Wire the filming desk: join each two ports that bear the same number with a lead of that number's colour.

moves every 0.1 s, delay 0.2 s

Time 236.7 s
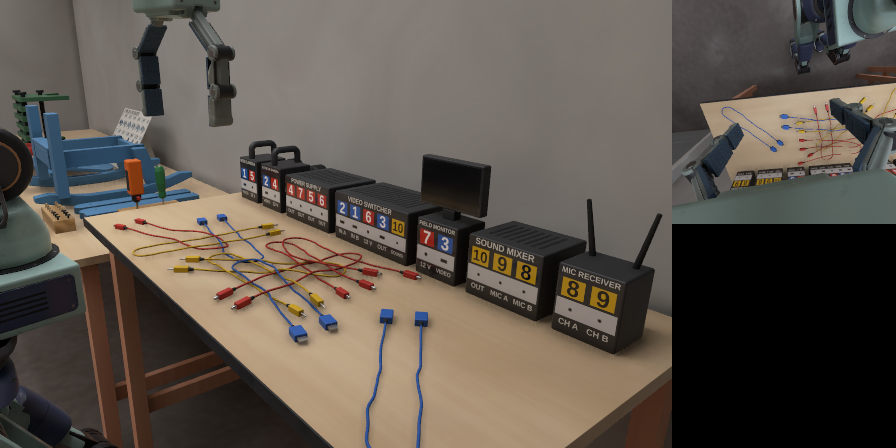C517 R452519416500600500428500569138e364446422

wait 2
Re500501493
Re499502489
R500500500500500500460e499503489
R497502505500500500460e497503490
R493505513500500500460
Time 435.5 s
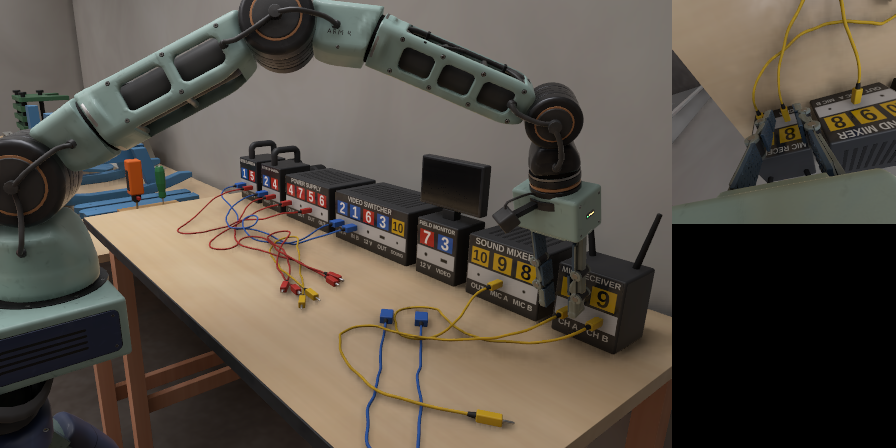C517 R579583429524596518442499581034e480491427

R468493463500522500500e476470504
R466498459500526500500
R465499457500528500500
R464499454500529500500
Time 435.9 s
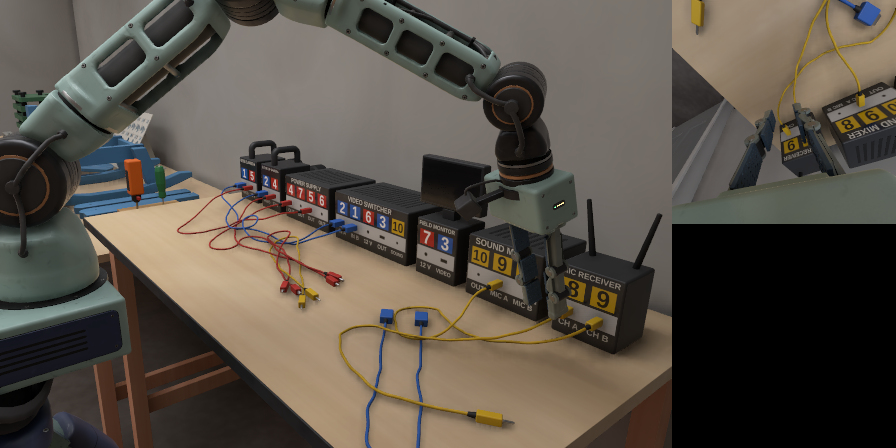C517 R566578415528595511464500593034e470477427

R464500455500528501500
R466500458499527501500
R468501461499526500500
R476508470499519500500
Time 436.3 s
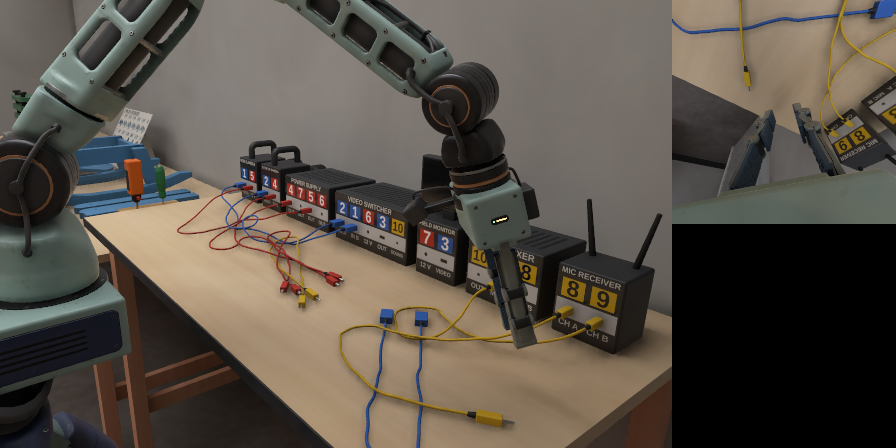C517 R550578396531595499506499600034e460467427

R486516481500512501500
R494520491500506501500e510508504
R499518498e510508503
R500513501
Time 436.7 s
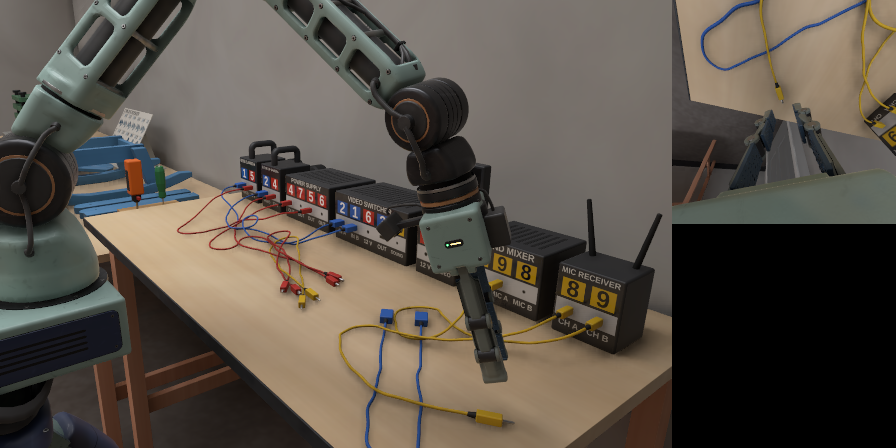C517 R541581385530595491531499595034e457465428

R500506500
hold
hold
hold
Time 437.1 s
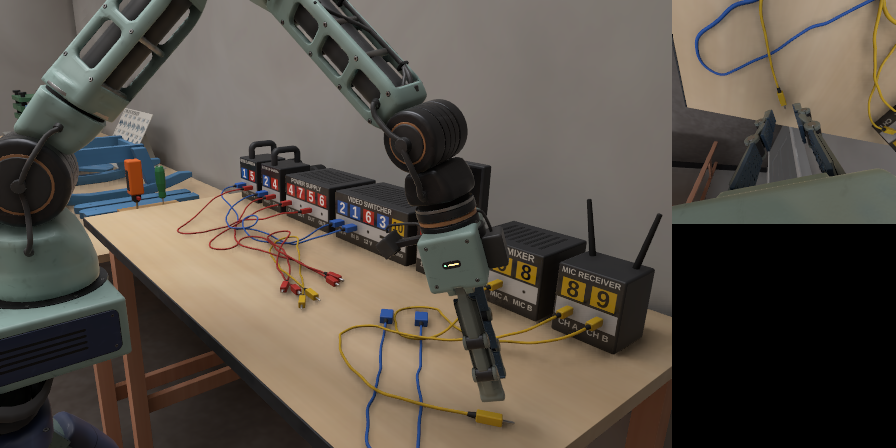C517 R541586384530595490532500595034e460467428

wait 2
R499509500
R498518500500499500500
R498522500
R499520500
R500515501
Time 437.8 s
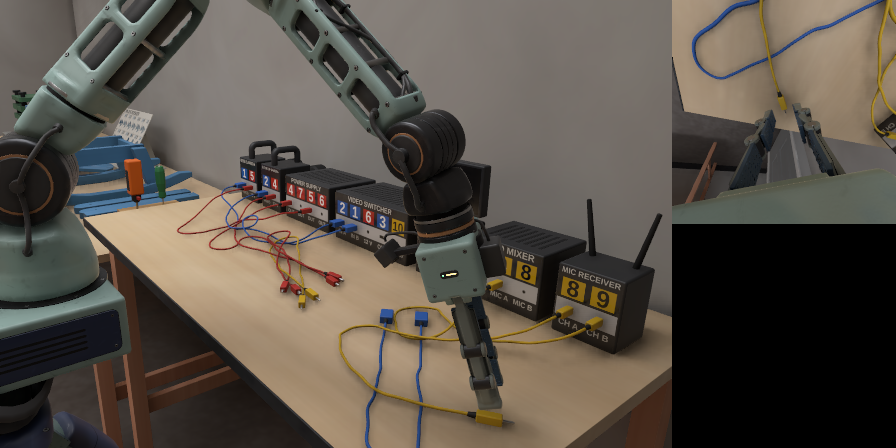C517 R540590384529595491531500595034e462468428

R500509500500500500466
R500503500
hold
hold
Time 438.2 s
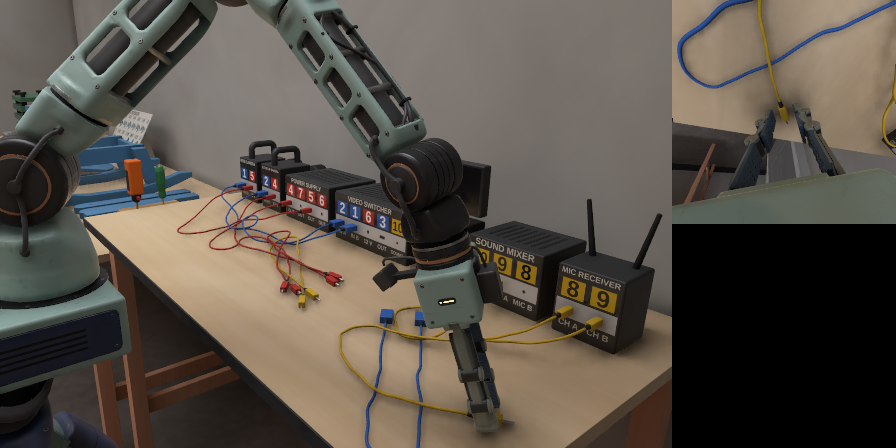C517 R540597384529595490531500595033e465471426

hold
hold
hold
hold
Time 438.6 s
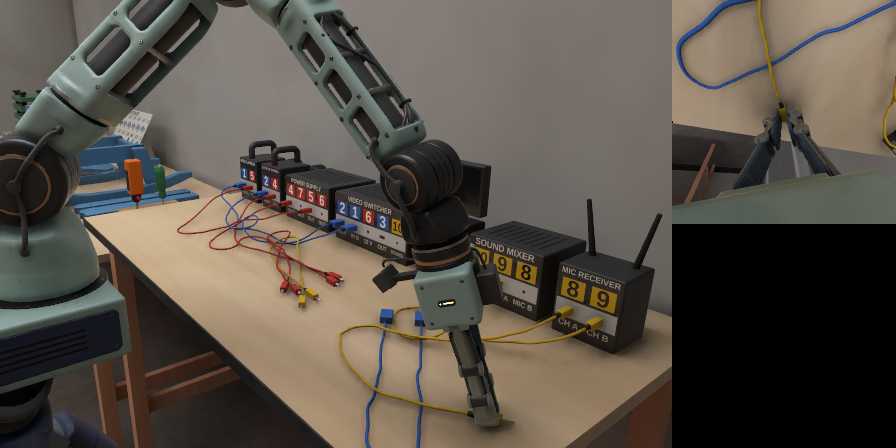C517 R540597385529595491531500595011e465471426

R500491500
R500480501500499500500
R502468506500497500500
R505462515500493500500
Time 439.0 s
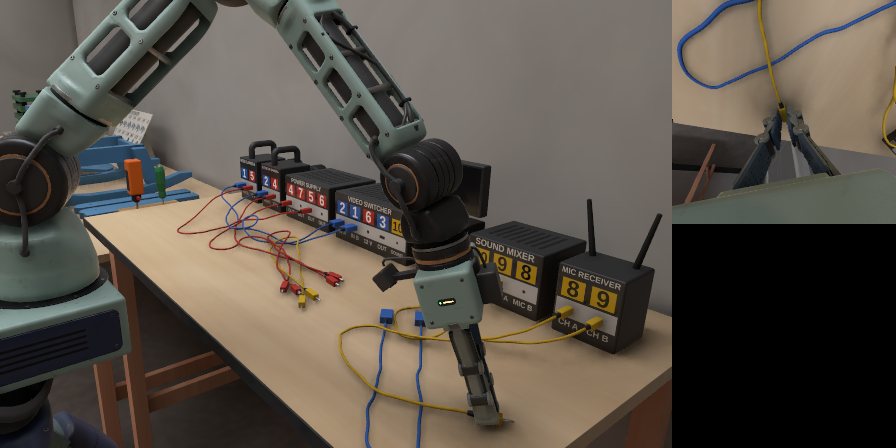C517 R540596385529595491531500595011e464470426

R510467530499485500500
R515478544499478500500
R519489554500474500500
R520496557500472500500
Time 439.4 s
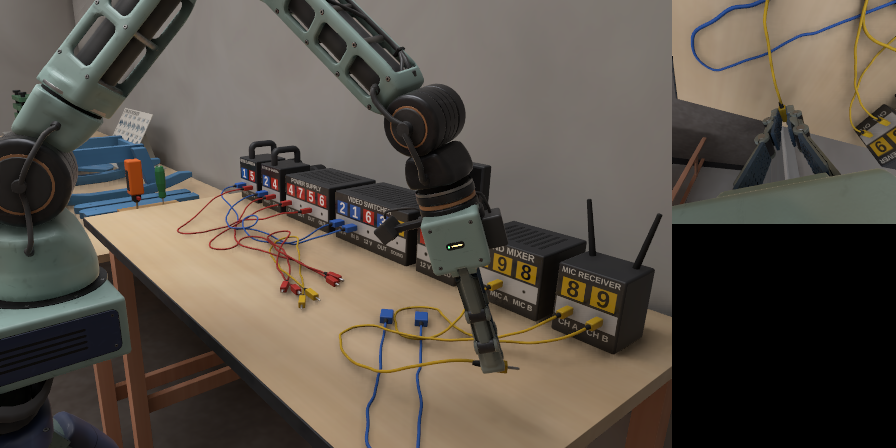C517 R542581392531595494519500598011e457464429

R520500558500471499500e507507504
R519500558501471499500e510509504
R518500556501473499500
R518502552501475500500
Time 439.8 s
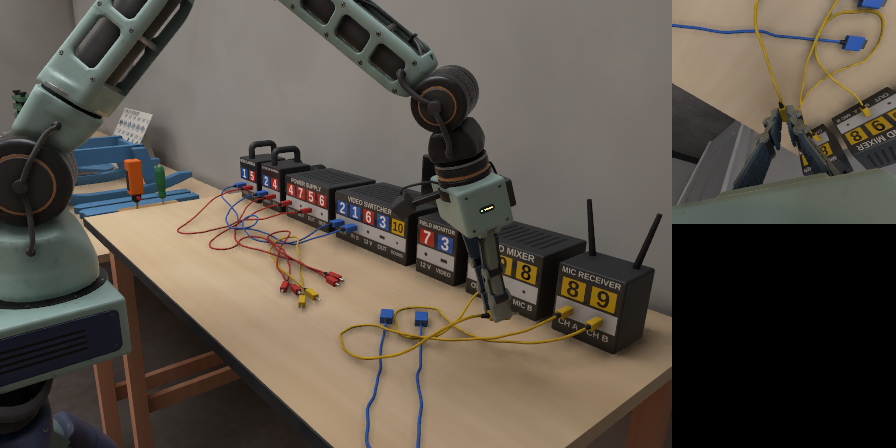C517 R551579416531595506477501597011e457465431

R518510542501481500500
R518518531501488499500
R515520519501494499500
R511516510
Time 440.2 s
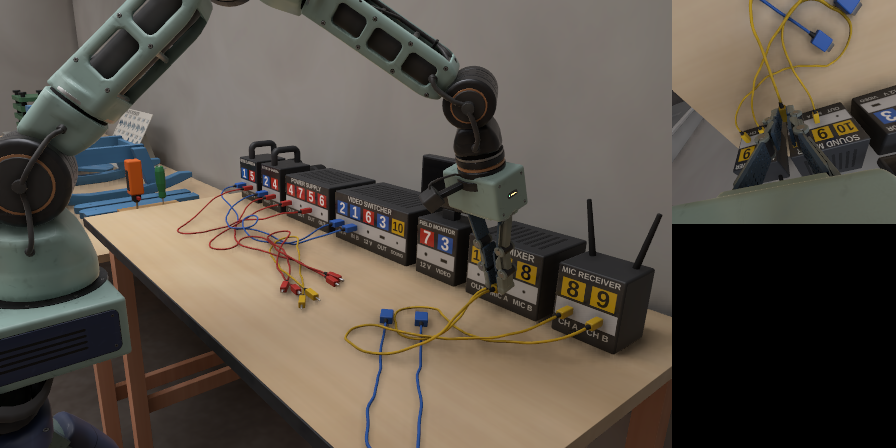C517 R559580438526595517444500583011e464472433

R507509505
R504503502
R502500501
hold
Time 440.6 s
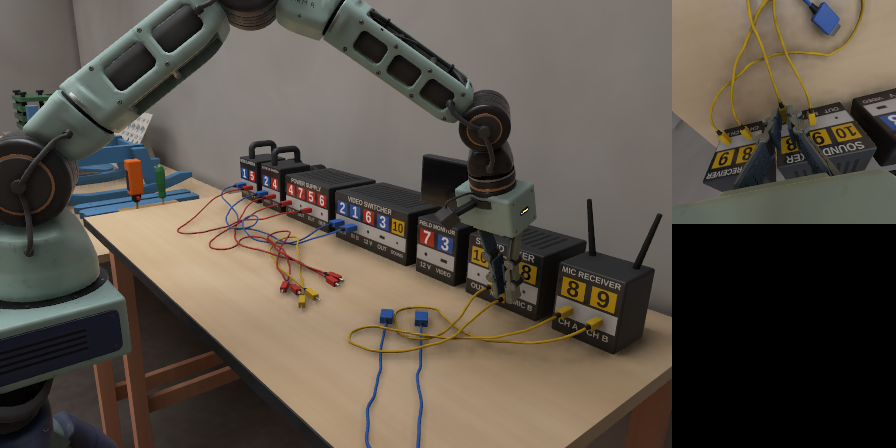C517 R564587444525595519440500580011e470478434

hold
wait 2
R502500502499500501500
R504500503498501502500
R505501504498501502500
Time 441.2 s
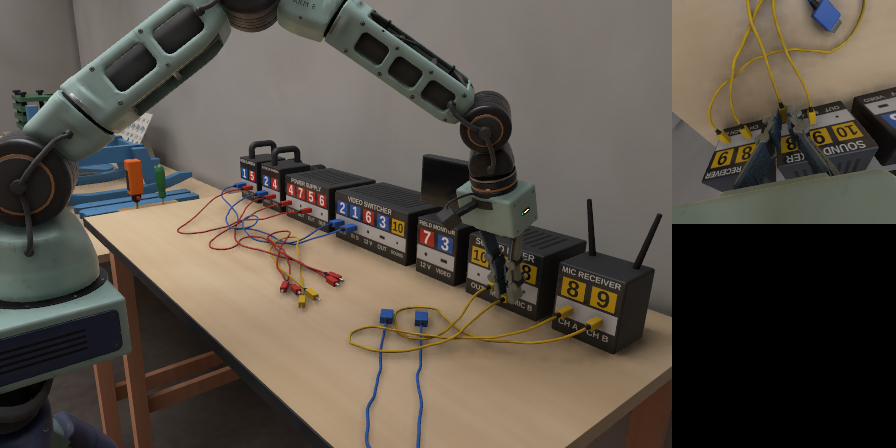C517 R565587445526595519440500580011e470479434

R506500505
R510500507
R513500509
R513500510
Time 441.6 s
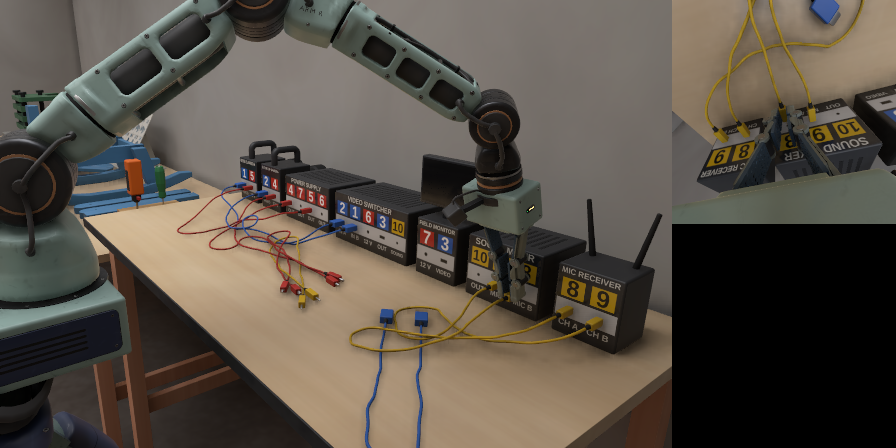C517 R567587446524596517440500580011e472482437

R513500510
R513500510
hold
R507500505
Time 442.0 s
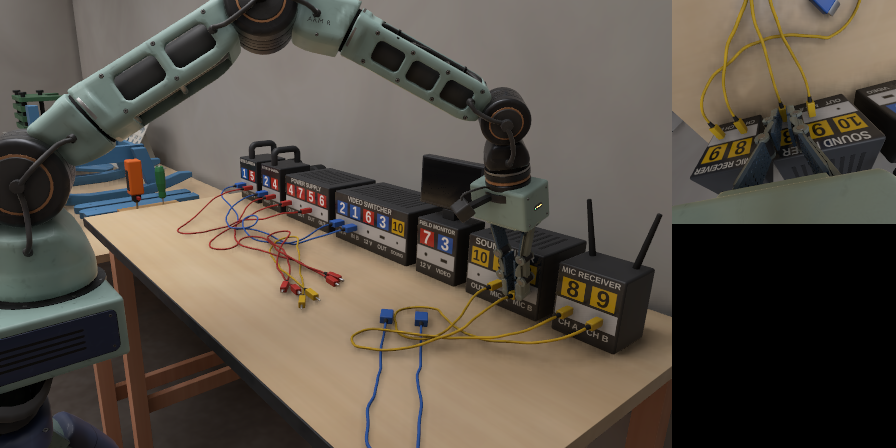C517 R569587448521596516440500580011e474486438

R502500502
R501500501
hold
hold
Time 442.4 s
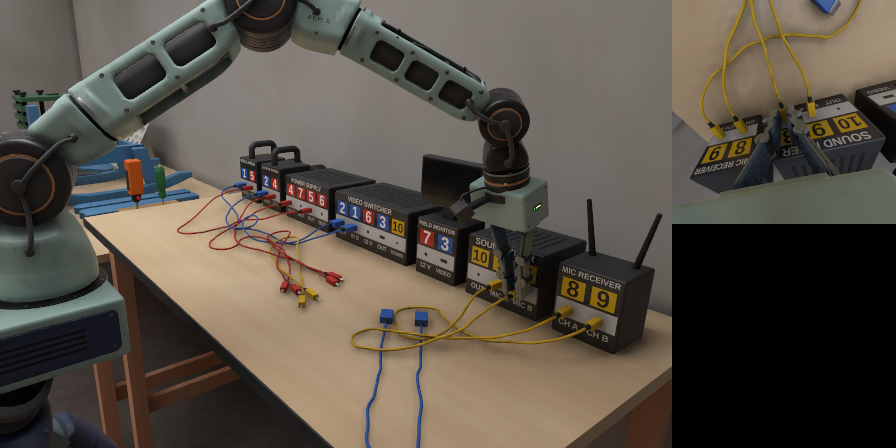C517 R569587448523596517440500580011e473484437

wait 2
R504500503501500499500
R507500505502500499500
R512500509
R517500513
R515500512
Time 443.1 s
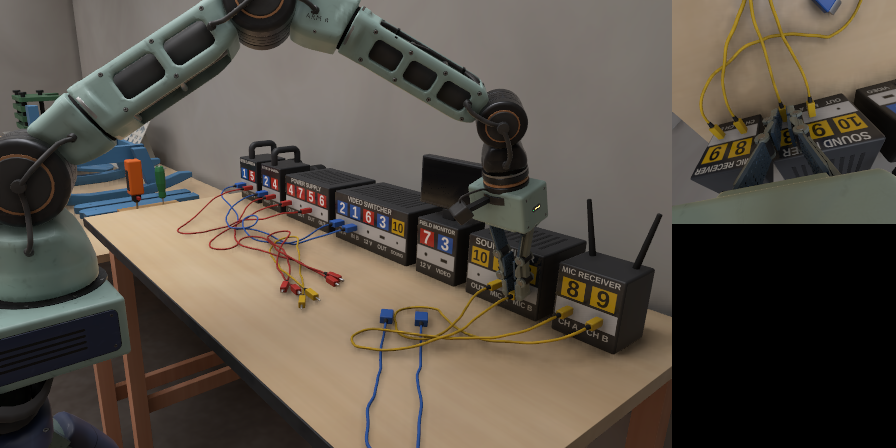C517 R569587448523596518440499580011e474484437

R514500510
R506500505
R499500499
R498500498
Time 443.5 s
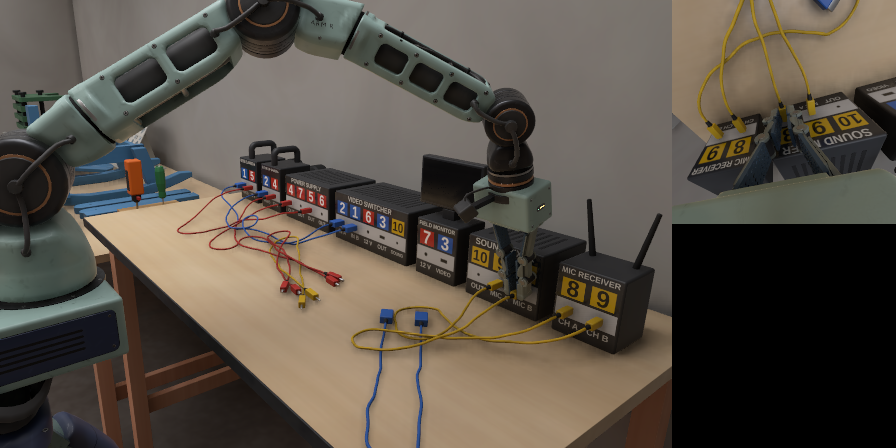C517 R570587448521596518440498580011e475487437

hold
hold
hold
hold
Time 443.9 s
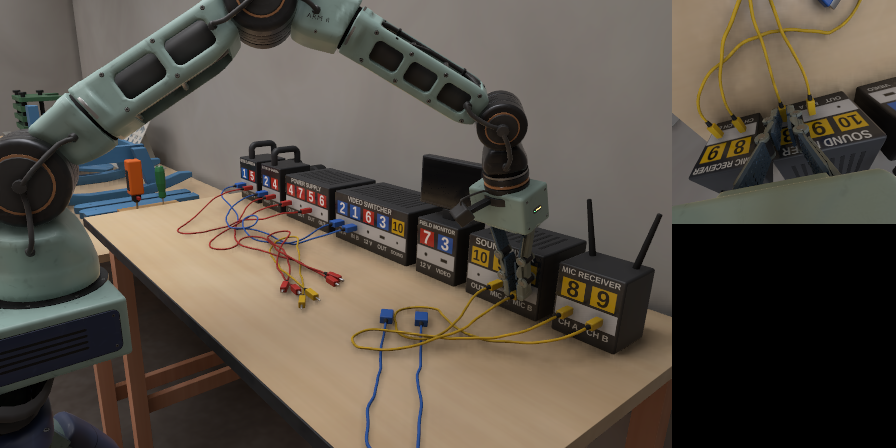C517 R570588448524595519440499580011e473484436

R498499499500500500523
hold
hold
R500500500
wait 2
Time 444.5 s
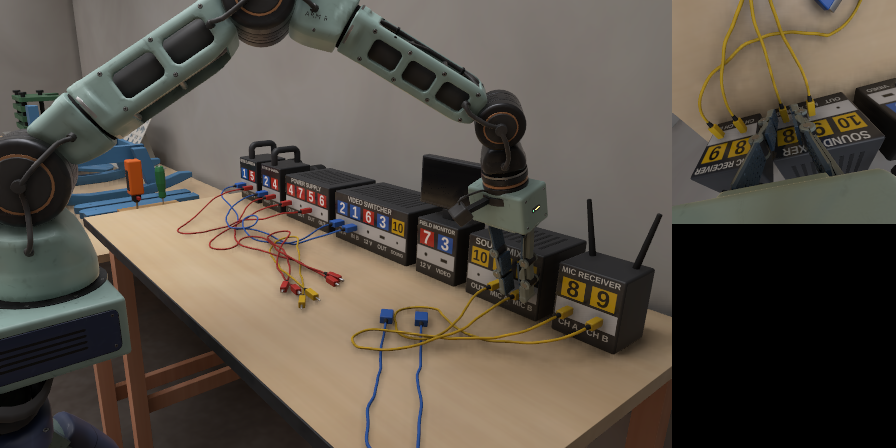C517 R569587448524595519440499580031e473483436

hold
hold
R496493497e495495503
R491486493500501500500
R482480494500503500500
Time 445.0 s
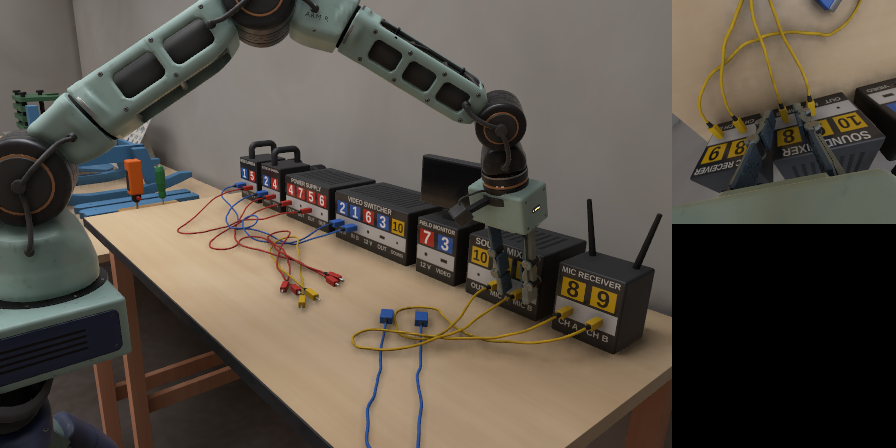C517 R569587448524595519440499580034e473483436

R474479498500507500500
R465484512500514500500
R459493524500521500500
R455499531499525501500
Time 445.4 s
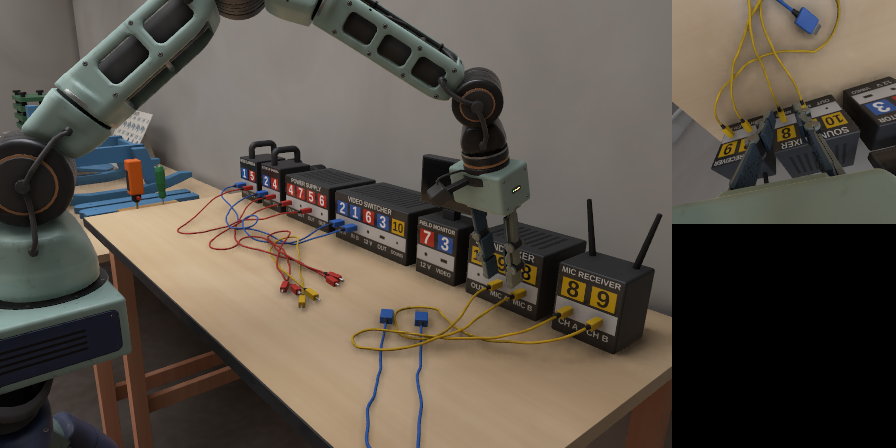C517 R562580446526595518445500583034e465474437

R452500533499527501500
R451500534500528501500
R451500534500528501500e453497540
R452500534499528501500
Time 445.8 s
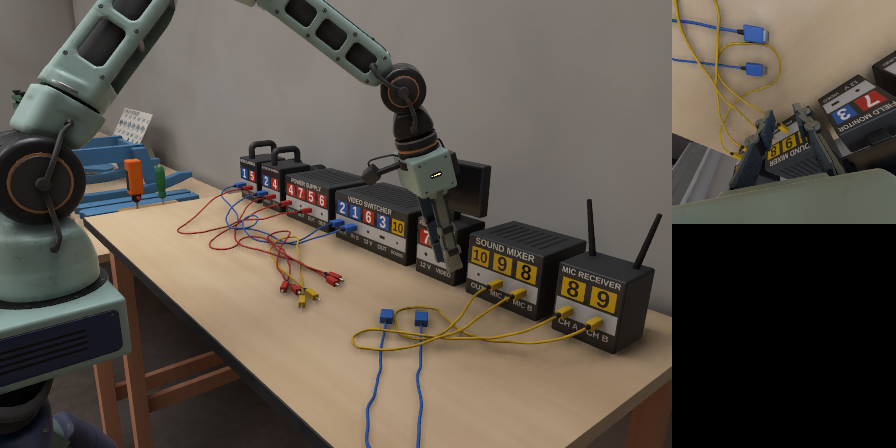C517 R540578460531595506483500598034e447465450

R452500536499528500500
R451499535500528500500
R451500534500527501500
R453500533500526501500e457518530
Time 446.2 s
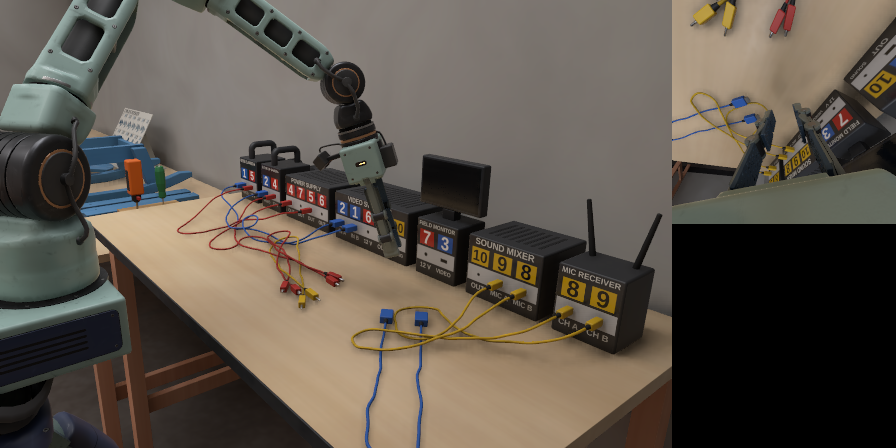C517 R521578473531595494520500598034e426465466

R456501531499524501500
R466509524500519500500
R479517515500512500500
R491520507500506501500
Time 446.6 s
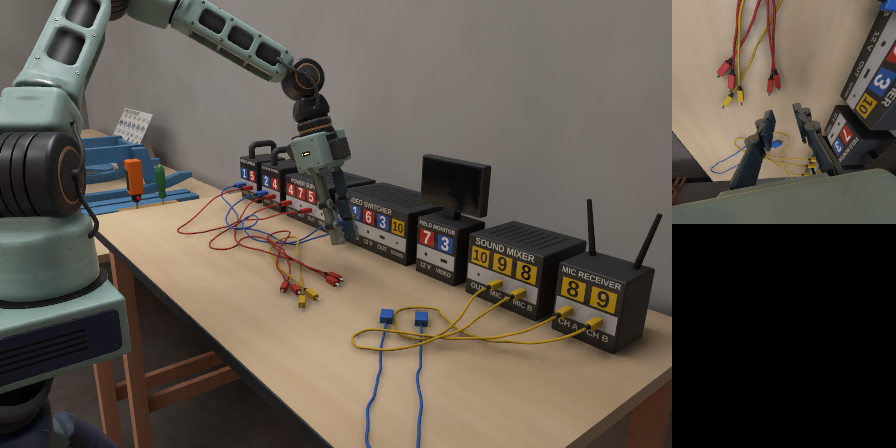C517 R499578488526595482558500581034e407472478

R497519502
R500512500
R500505500
hold
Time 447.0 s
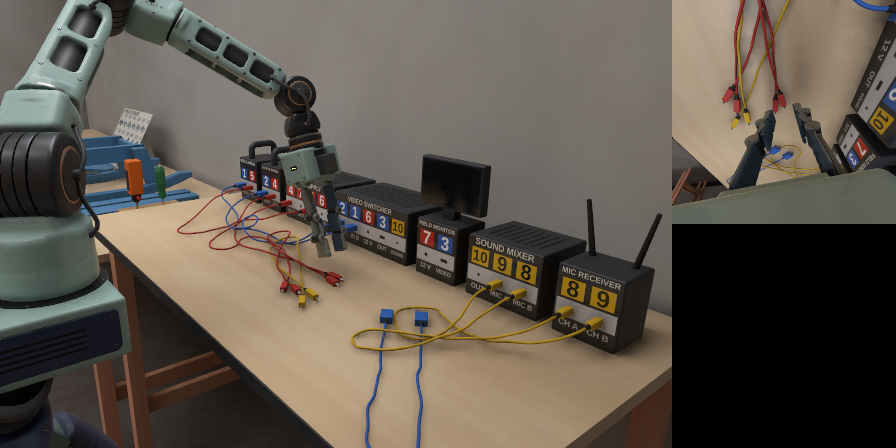C517 R495586490524595479565500576034e404477484

hold
hold
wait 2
R508503493500500500479
R516507486
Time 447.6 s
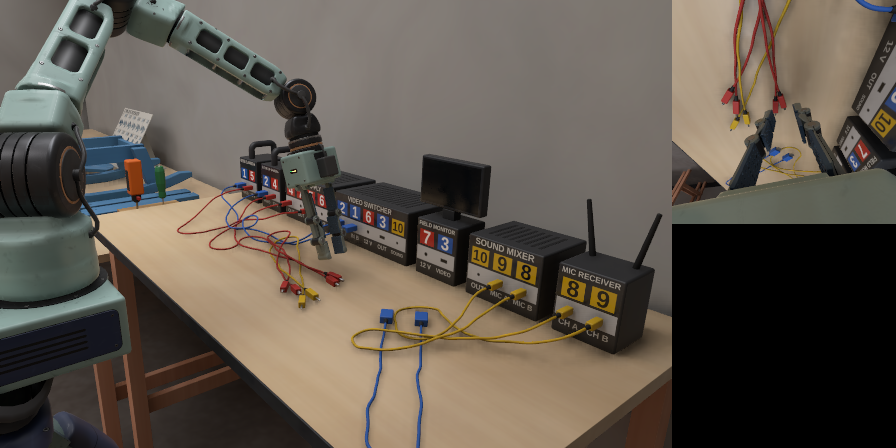C517 R495586490524595480565500576034e404478484

R520510483
R517512485500499500500
R510516491
R504519497
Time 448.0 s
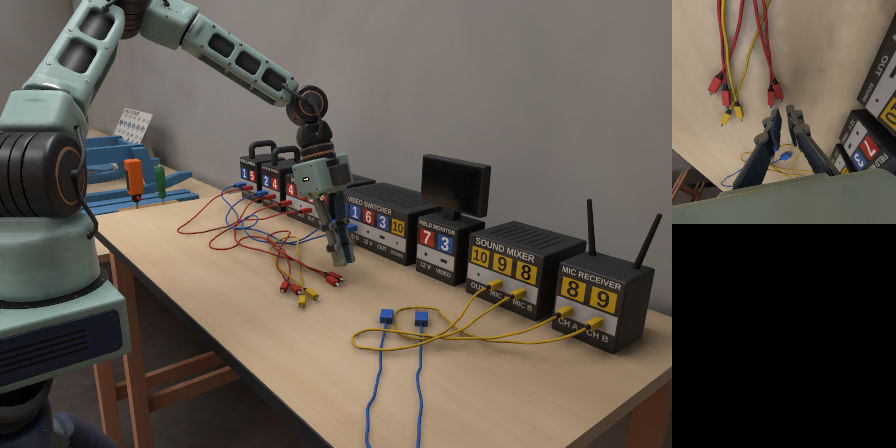C517 R502590485523595480565500576013e410478484

R500516500
R500510500500500500510
R500504500
hold
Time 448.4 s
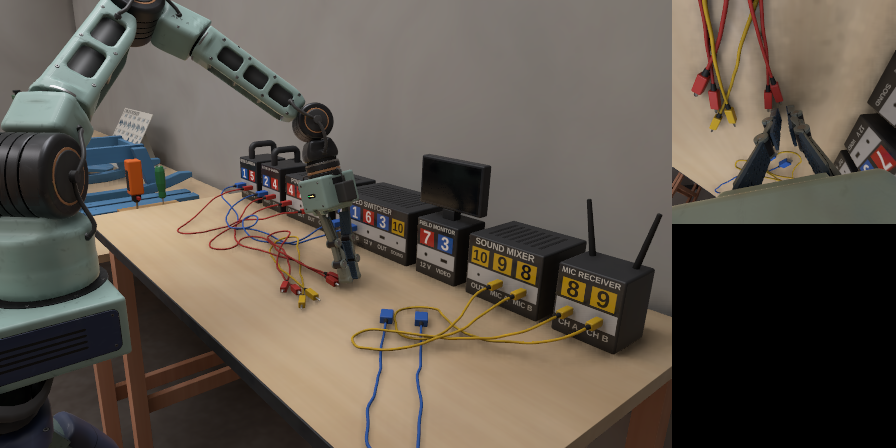C517 R503597483524595480564501577013e414481486

hold
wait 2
R499500501
R496500504
R493500506
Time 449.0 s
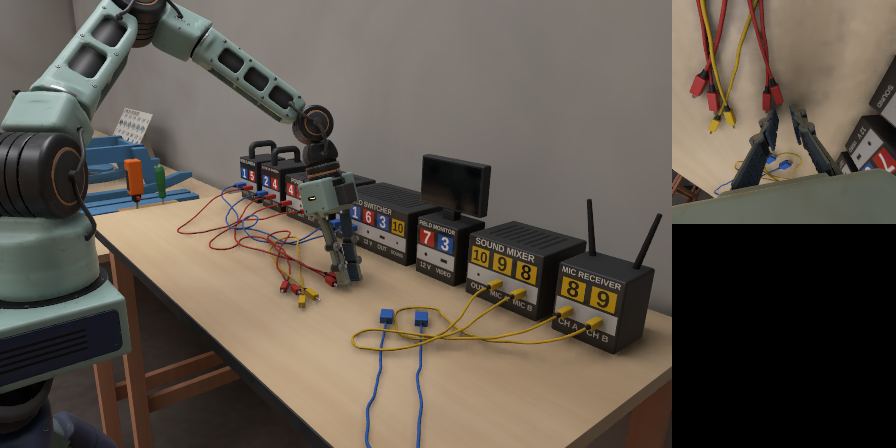C517 R503597483524595480564500577023e415481486

R491500507
R491500507
R491500508
R491500507
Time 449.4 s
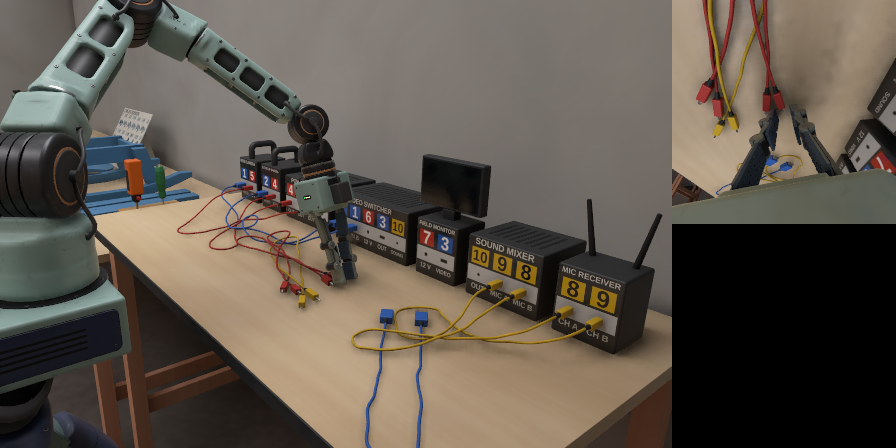C517 R501597485524595480564500577023e412482486

R491500507
R492500507500500500477
R495500505
hold
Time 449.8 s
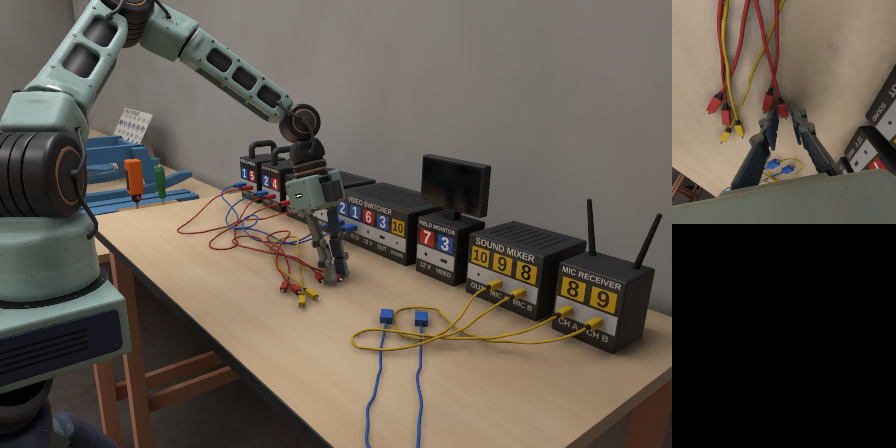C517 R497597489524595480564500577023e409482487

hold
hold
hold
hold
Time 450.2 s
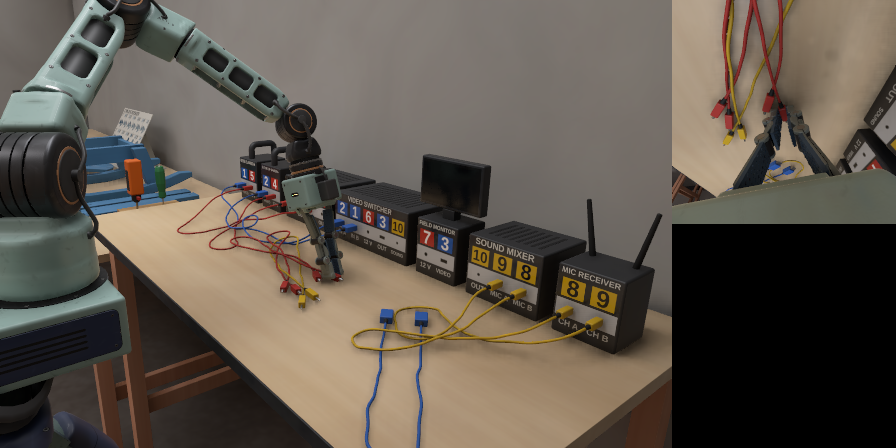C517 R495597490524595480564500577011e408482487

hold
R500491500e496498498
R500480500e493493495
R498469506500496500500e490486490
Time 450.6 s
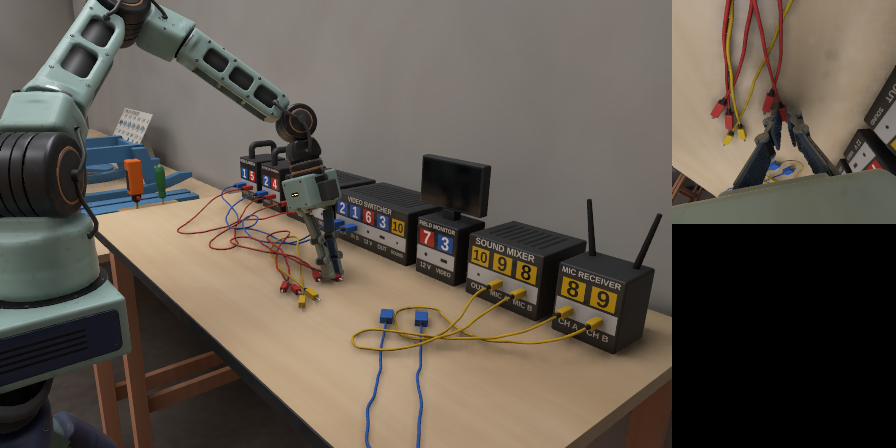C517 R495597490524595480564500577011e408482487

R495463514500491500500e487482486
R491467528500484499500
R487478540499476499500
R484490549499470499500
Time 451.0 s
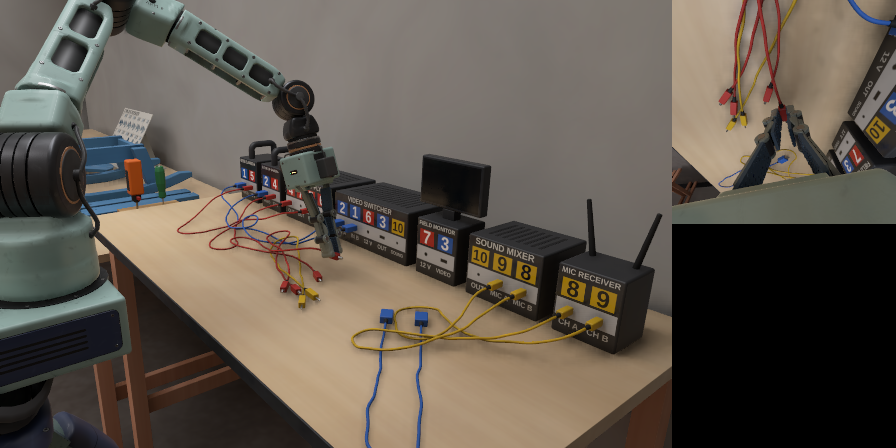C517 R495585493525595482559500581011e403476483

R483497553500468498500
R483500554500468498500
R483500554500468499500
R483500554501467499500
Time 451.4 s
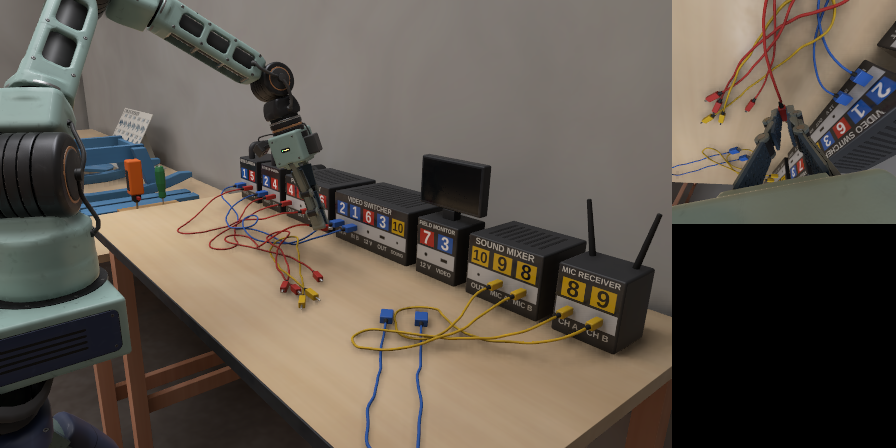C517 R488579513532594493520500598011e398472479

R483500554502467499500
R484500552502468499500
R486502549502471499500
R494510540502478499500e514510509
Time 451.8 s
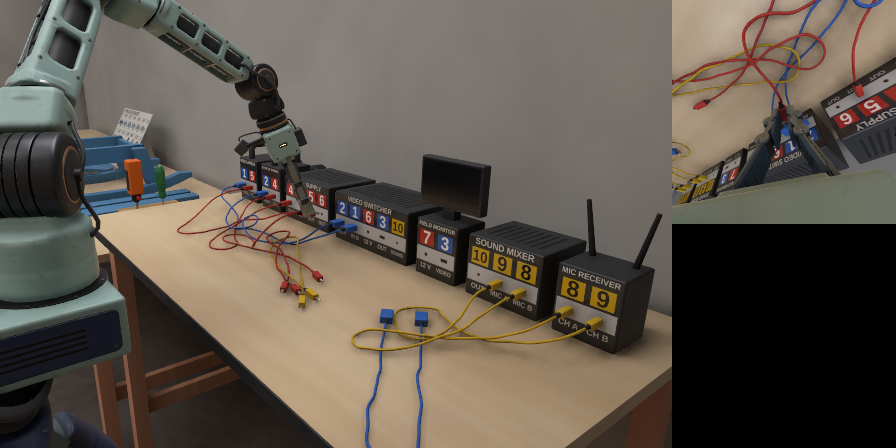C517 R481579537534594510471500596011e400471478

R502518530501486499500
R508521519501493500500
R509517510
R507509504
